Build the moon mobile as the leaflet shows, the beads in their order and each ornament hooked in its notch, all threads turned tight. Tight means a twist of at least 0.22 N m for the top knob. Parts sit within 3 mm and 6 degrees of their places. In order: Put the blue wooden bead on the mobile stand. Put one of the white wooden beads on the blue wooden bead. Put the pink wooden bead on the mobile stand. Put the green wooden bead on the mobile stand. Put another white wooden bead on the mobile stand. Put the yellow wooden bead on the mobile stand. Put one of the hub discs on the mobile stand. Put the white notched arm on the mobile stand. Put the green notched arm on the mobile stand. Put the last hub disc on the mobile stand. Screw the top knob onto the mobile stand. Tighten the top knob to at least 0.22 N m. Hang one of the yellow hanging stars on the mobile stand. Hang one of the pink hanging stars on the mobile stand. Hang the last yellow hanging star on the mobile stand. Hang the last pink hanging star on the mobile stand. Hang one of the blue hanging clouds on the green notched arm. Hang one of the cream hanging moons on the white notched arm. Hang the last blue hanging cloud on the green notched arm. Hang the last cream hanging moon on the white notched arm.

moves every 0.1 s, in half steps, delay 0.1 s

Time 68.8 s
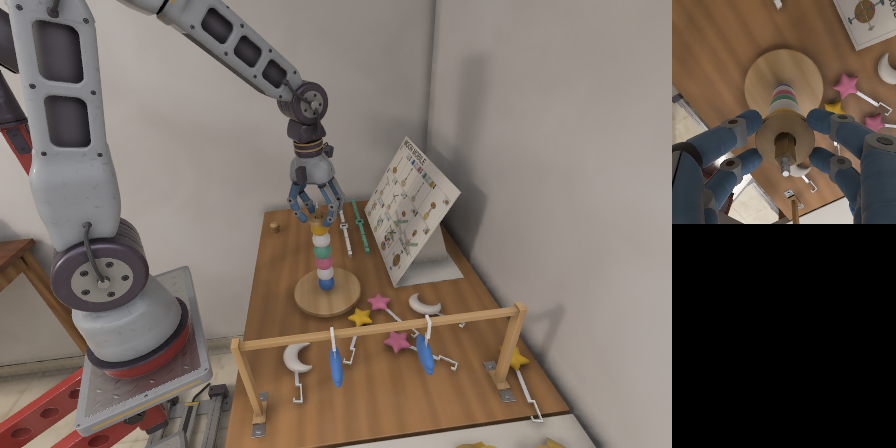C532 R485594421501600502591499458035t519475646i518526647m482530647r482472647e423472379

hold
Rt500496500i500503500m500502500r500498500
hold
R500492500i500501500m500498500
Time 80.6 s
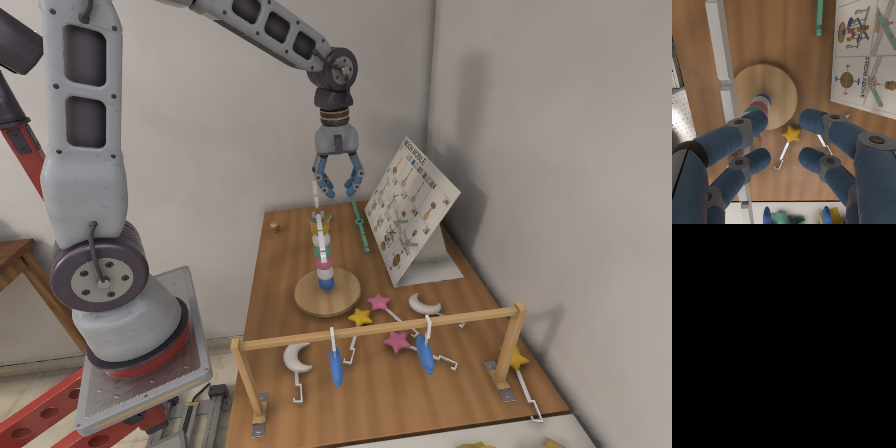C532 R499584433499600501599501510025t518480647i518520646m482520646r482480647e430475384

R534582601
R528588600
R521592600500500498500
R519592598
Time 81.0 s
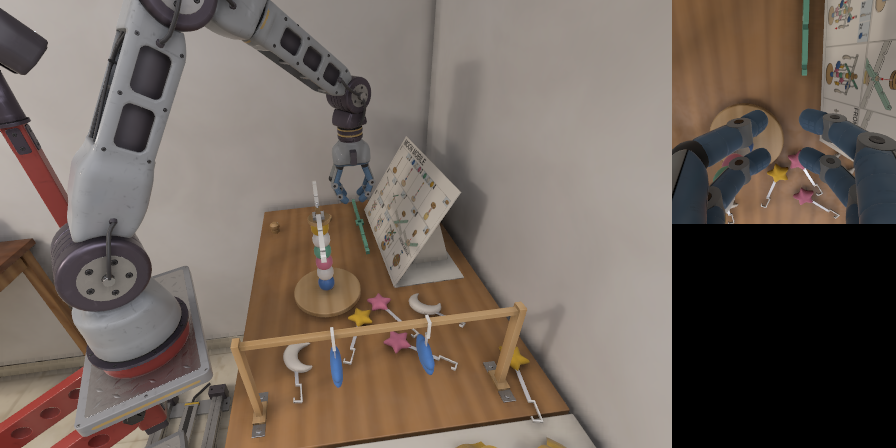C532 R507603457499600501599501510025t518480647i518520646m482520646r482480647e448489405

R519592598
R517592597
R514596595500502498500
R515598589
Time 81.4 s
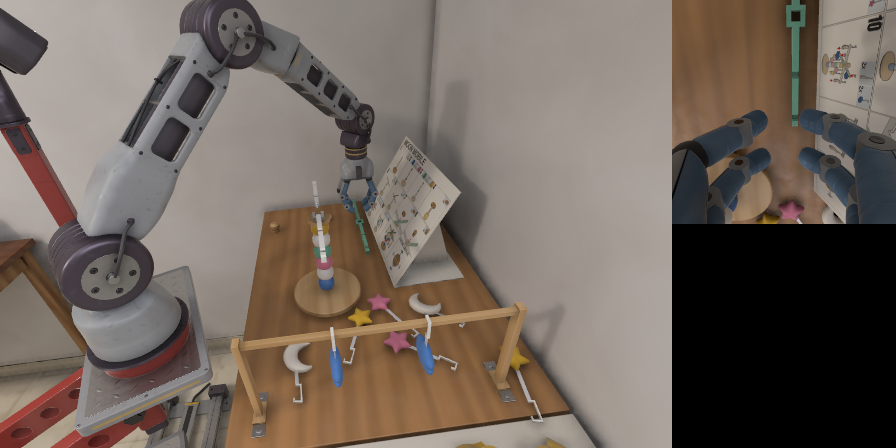C532 R510619475499600500600501510025t518480647i518520646m482520646r482480647e455501417

R512602575
R509598560
R506578540
R505554522
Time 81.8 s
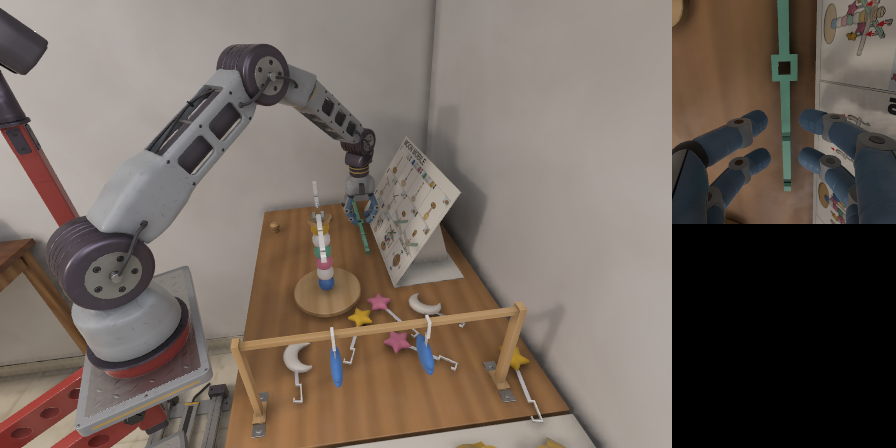C532 R512640489499600499600501509025t518480647i518520646m482520646r482480647e461519432

R502526508
hold
hold
hold
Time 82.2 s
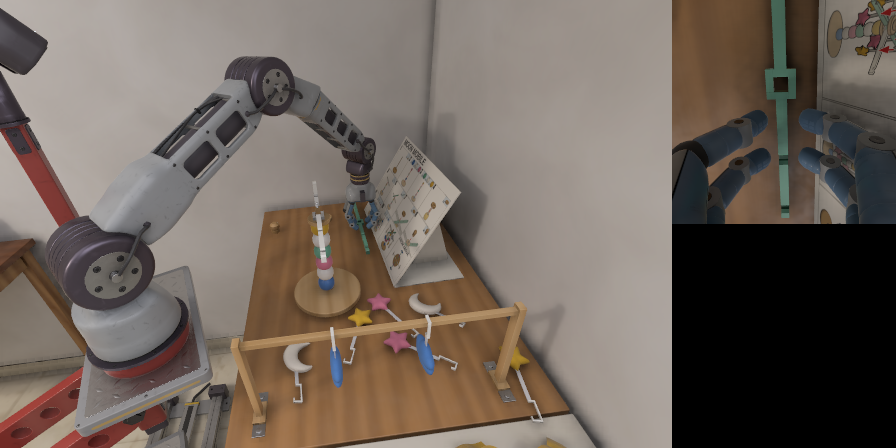C532 R512645491500600500600500509025t518480647i518520646m482520646r482480647e463525434

R498506500
R498512500
R498522500
R498526500t500502500i500499500m500499500r500502500
R498524500t500505500i500495500m500496500r500505500
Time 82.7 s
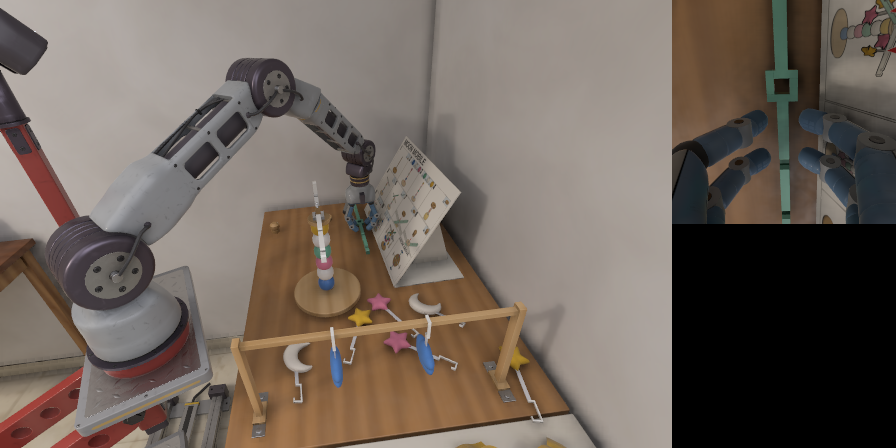C532 R512647491500600500600500509025t518480647i518520646m482520646r482480647e463526435

R498516500t500505500
R500508500t500505500i500495500m500496500r500505500
Rt500505500i500495500m500496500r500505500
Rt500505500i500495500m500496500r500505500
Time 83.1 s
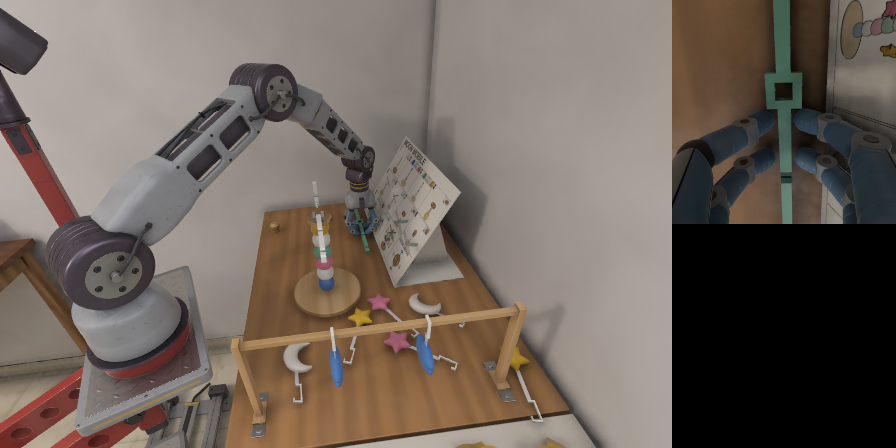C532 R512651491500600500600500509015t518485647i518516646m482517646r482485647e464528436

Rt500505500i500495500m500496500r500505500
Rt500505500i500495500m500496500r500505500
Rt500499500i500500499m500496500r500502500
R500502500t500504498i500494498m500496498r500505498
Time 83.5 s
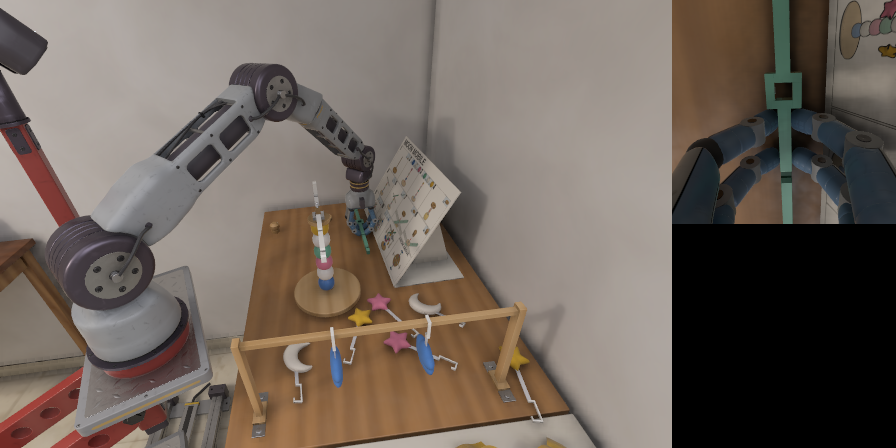C532 R512651491500600500600500509008t518489647i518513647m482513647r482489647e464528436

Rt500508496i500488495m500490496r500511495
Rt500513494i500482492m500484493r500517492
hold
Rm500485493
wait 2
R499484496500496500500
R498462492502490500500
R498432480503480497500
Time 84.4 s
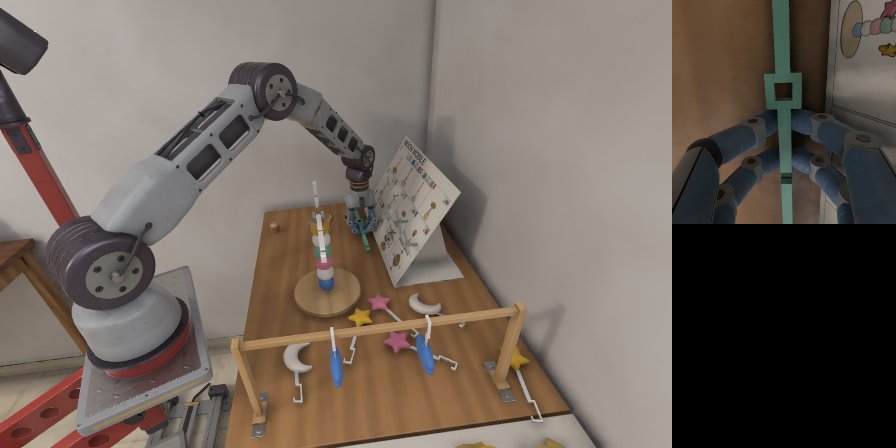C532 R512647490500600500599500512005t518491646i518511646m482512646r482491646e463526435

R495410466504472499500
R494394452506464501500
R493392440509460502500
R492390432509458504500
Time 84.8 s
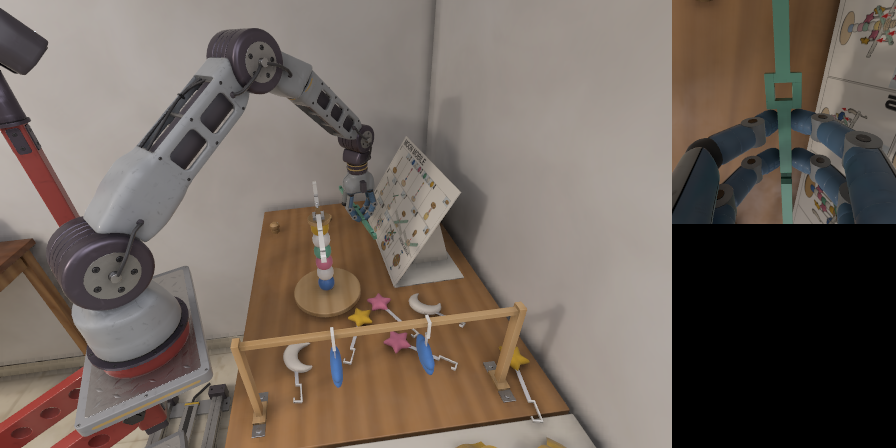C532 R511630483500600504595498532005t518491646i518511646m482511646r482491646e460513427

R491392428510454506500
R490396426508450510500
R489398422508446510500
R487402419506444509500
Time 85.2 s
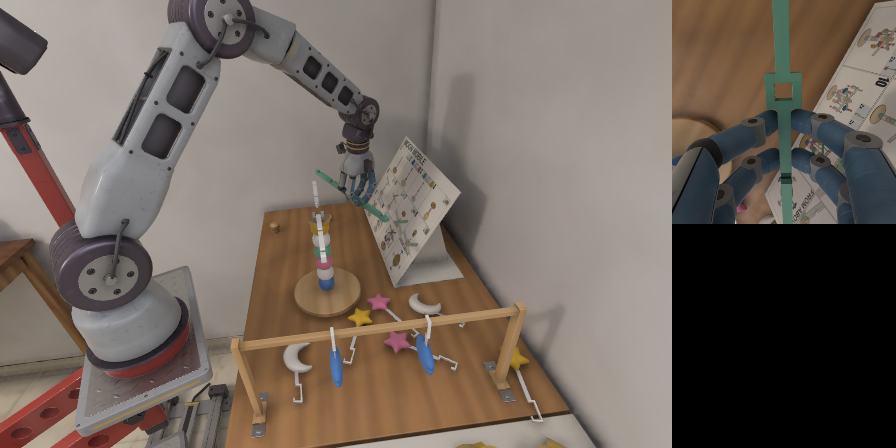C532 R508608468493599510578499562005t518491646i518511646m482511646r482491646e454496411

R484404415506442507500
R479412410502440502500
R475420403501438496500
R470432398498438490500
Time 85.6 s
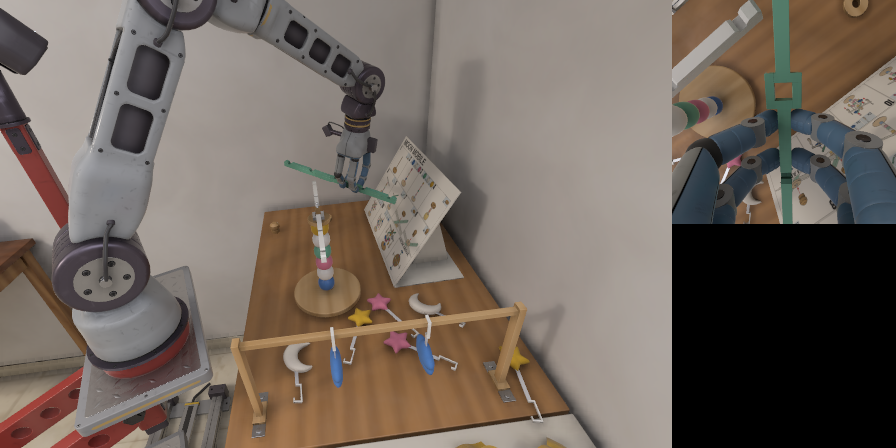C532 R504589450487599510546498589005t518491646i518511646m482511646r482491646e446485397

R469446396495438485500
R466466401494444481500
R470488410492452483500
R478506435493464487500
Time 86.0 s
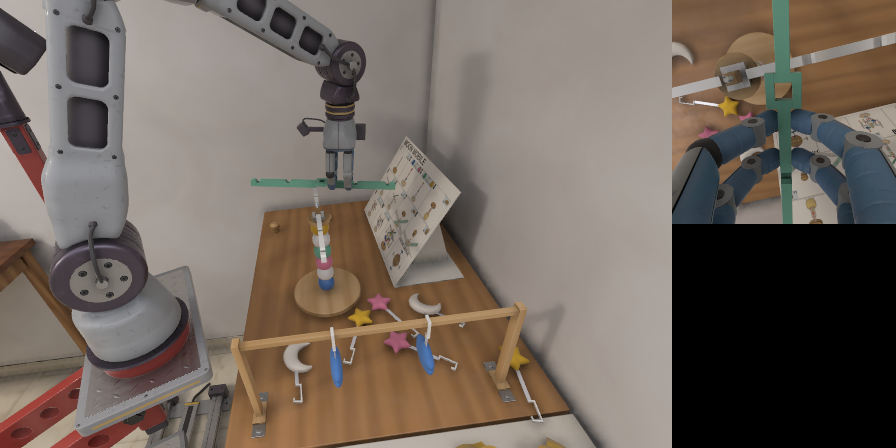C532 R498579429495600504506497600005t518491646i518511646m482511646r482491646e431475384

R487514460494478491500
R494510481
R499504494498498498500
hold
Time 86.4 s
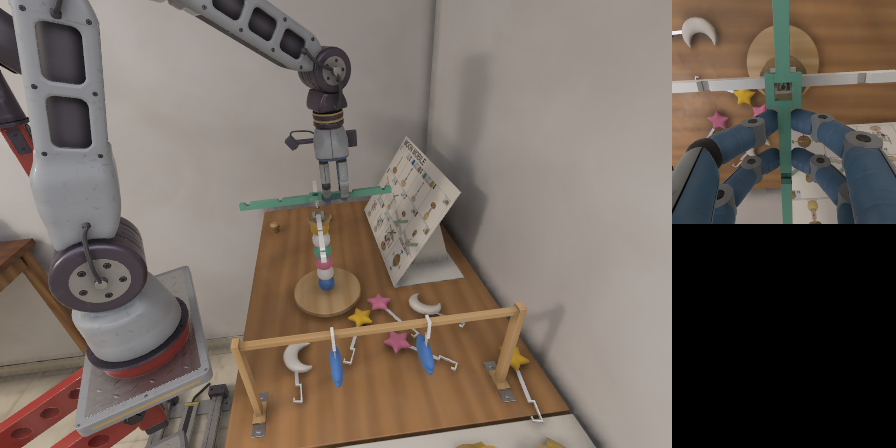C532 R495581421500600500492500600005t518491646i518511646m482511646r482491646e424473379

hold
hold
R500502500
R500506500500498502500
R500510502498498502500
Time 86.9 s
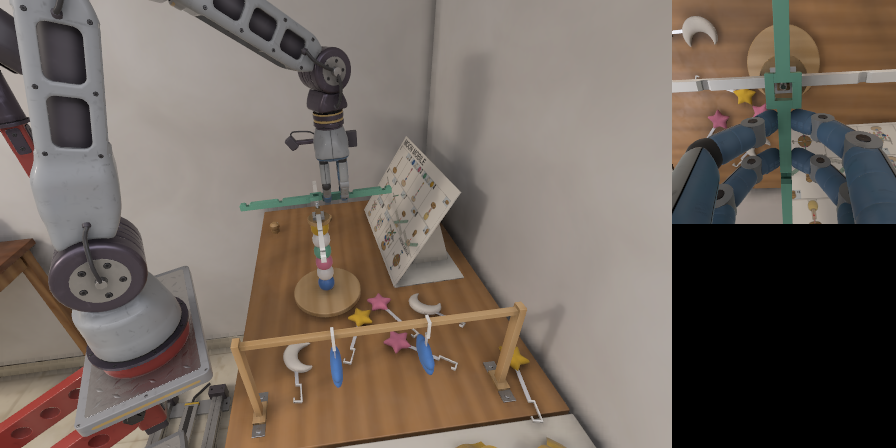C532 R496581421500600500491500600005t518491646i518511646m482511646r482491646e425473379

R500512502498498500500
R500512502498498500500
R500512500
R500512500
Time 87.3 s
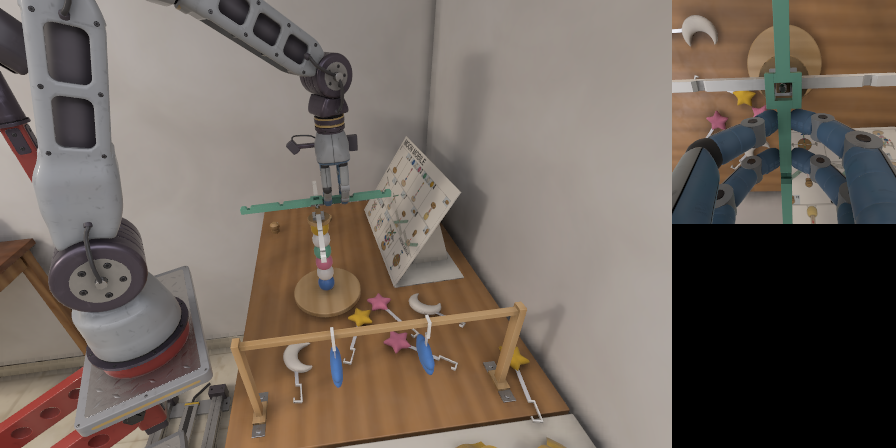C532 R496584422499600499490501599005t518491646i518511646m482511646r482491646e426473380

R500512500
R500512500
R500512500
R500512500
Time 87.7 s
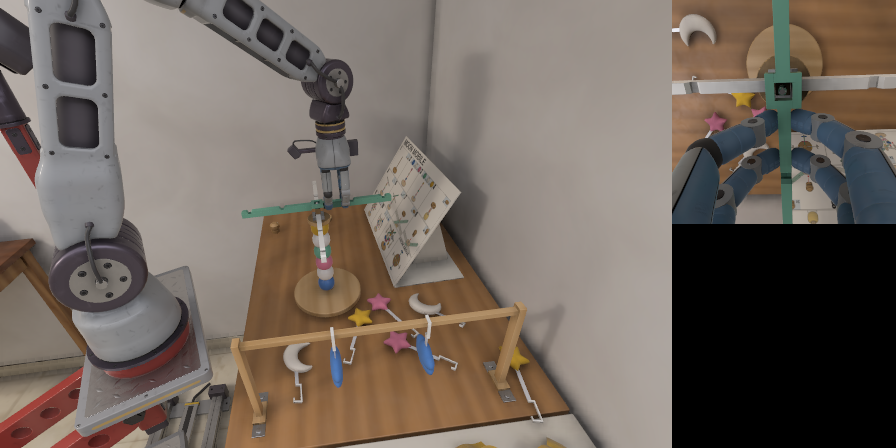C532 R496587422499600499490501599005t518491646i518511646m482511646r482491646e428474381

R500512500
R500510500
R500512500
R500512500
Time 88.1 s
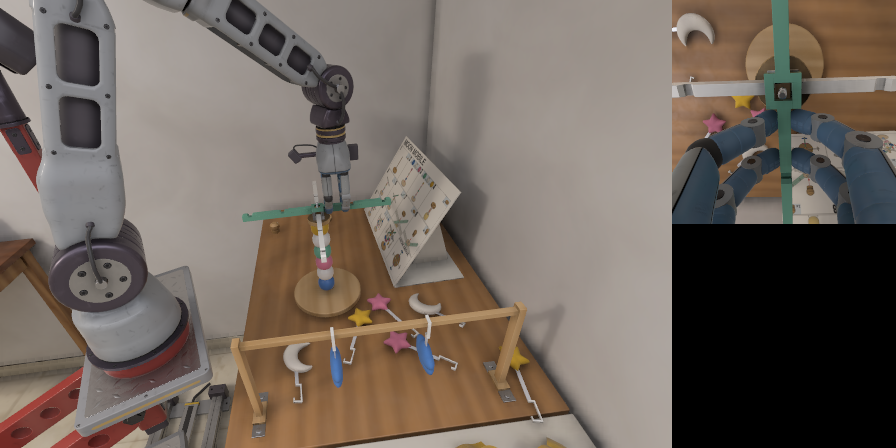C532 R496589422499600499490501599005t518490646i518511646m482511646r482491646e429474381

R500512500
R500510500
R500510500t500508496i500488495m500489495r500512494
R500506500t500503499i500496499m500496499r500504499
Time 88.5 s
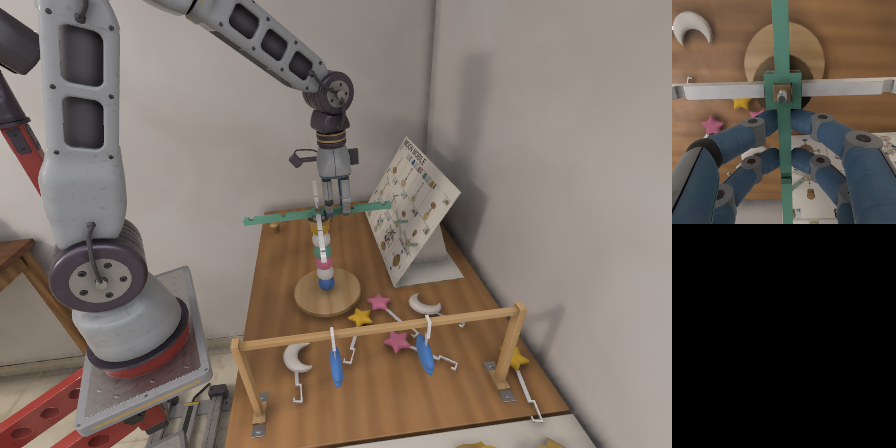C532 R496591422499600499490501599005t518490646i518511646m482511646r482491646e430474382

R500504500t500499500i500501500m500501500r500499500
hold
Rt500499500i500501500r500499500
Ri500501500m500501500
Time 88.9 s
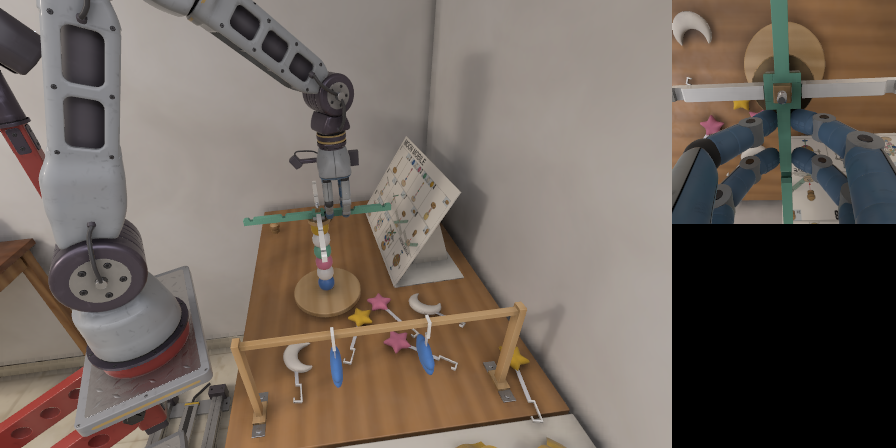C532 R496592422499600499490501599008t518488647i518513646m482514646r482489647e430475382

Rt500497500i500503500m500503500r500497500
Rt500492500i500508500m500507500r500492500
Rt500489500i500510500m500507500r500492500
Rt500492500i500510500m500505500
Rt500498500i500505501m500501500
